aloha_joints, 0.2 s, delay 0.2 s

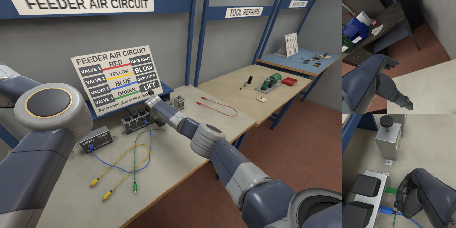R joints -3 74 -61 23 40 -68 116, 741 -75 35, 32 49 -81, 23 -87 -43, 0, tips 16 39 105, 19 54 107, 6 45 62, -11 43 56, -22 42 51. L joints -13 109 77 57 48 98 -110, 485 447 335, 7 -1 -100, 58 -81 5, 96, tips 15 12 123, 21 -106 124, 4 -106 125, -13 -107 122, -28 -104 102. Torso joints 589. Base. Camera 111 -23 602, 75 -20 -63, -25 -97 0
[-0.226, 1.896, 1.336, 0.999, 0.830, 1.717, -1.926, 1.00, 0.015, 0.012, 0.123, 0.021, -0.106, 0.124, 0.004, -0.106, 0.125, -0.013, -0.107, 0.122, -0.028, -0.104, 0.102, -0.059, 1.290, -1.062, 0.399, 0.693, -1.182, 2.028, 0.00, 0.016, 0.039, 0.105, 0.019, 0.054, 0.107, 0.006, 0.045, 0.062, -0.011, 0.043, 0.056, -0.022, 0.042, 0.051, 0.589, 0.000, 0.000, 0.000]

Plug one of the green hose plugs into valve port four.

[-0.224, 1.896, 1.338, 0.996, 0.831, 1.717, -1.925, 1.00, 0.015, 0.012, 0.123, 0.021, -0.106, 0.124, 0.004, -0.106, 0.125, -0.013, -0.107, 0.122, -0.028, -0.104, 0.102, -0.039, 1.282, -1.063, 0.446, 0.686, -1.190, 2.037, 0.00, 0.019, 0.049, 0.101, 0.021, 0.045, 0.102, 0.006, 0.045, 0.062, -0.011, 0.044, 0.055, -0.021, 0.041, 0.052, 0.589, 0.001, 0.000, 0.001]
